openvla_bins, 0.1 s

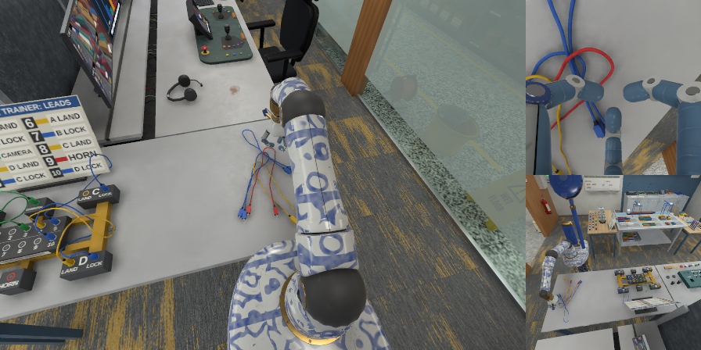R 60 -121 994, -1 58 81, 100 -7 6, 23, tips 0 -19 133, 17 10 133, -17 10 133. Base. Camera 1585, 0 -58 -81

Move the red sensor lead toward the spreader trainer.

128 130 131 128 128 128 42 128 128 128 128 128 128 128 128 128 128 128 128
